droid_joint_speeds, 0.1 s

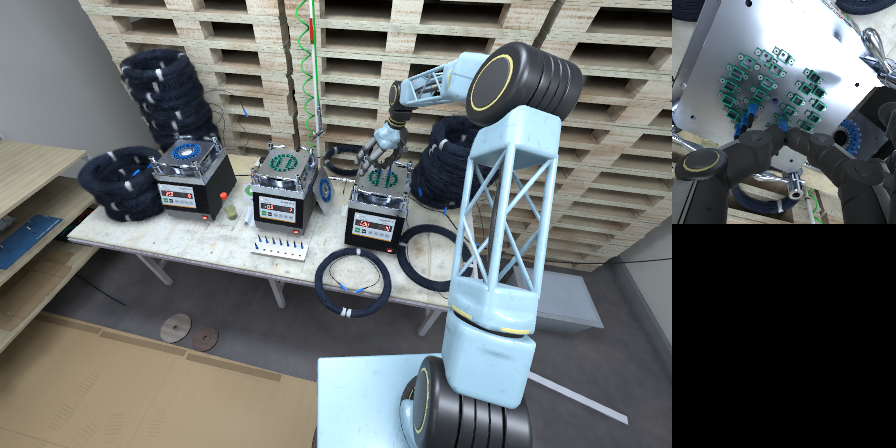R joints 17 46 24 77 -12 56 -98, 872 -12 335, 7 12 -99, -24 97 10, 0, tips 0 -11 175, 30 94 176, 0 11 177, -30 95 176. Torso joints 586. Base. Head -2 50. Camera 18 201 989, 65 -2 -76, -4 -100 0

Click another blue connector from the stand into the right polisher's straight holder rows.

[-0.14, 0.13, -0.08, -0.30, -0.06, 0.38, 0.09, 1.00, 0.000, 0.000, 0.000, 0.000, 0.000, 0.000, 0.000, 0.000, 0.000, 0.000, 0.000, 0.000, 0.001, 0.000, 0.000, 0.00, 0.00, 0.00]
